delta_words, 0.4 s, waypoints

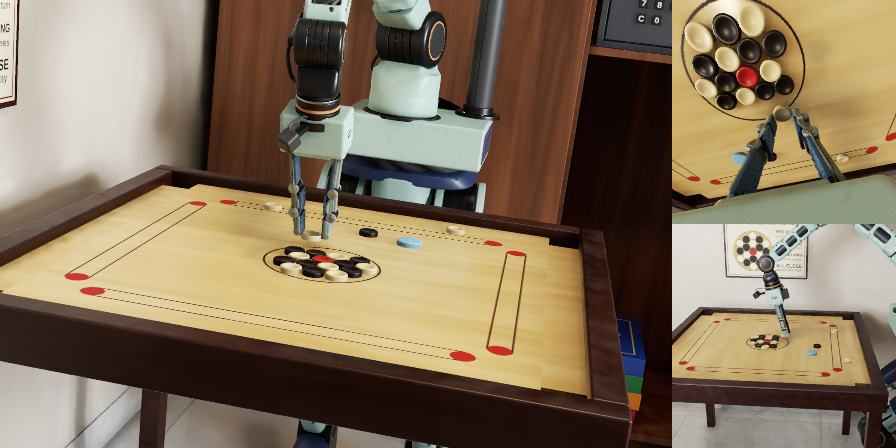R 7 385 1502, 6 96 27, -98 0 21, 29. Base. Camera 428, 3 25 97, 99 -11 0

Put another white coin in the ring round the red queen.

R down 2 near 7 tipaway 0 close 6 B500500500
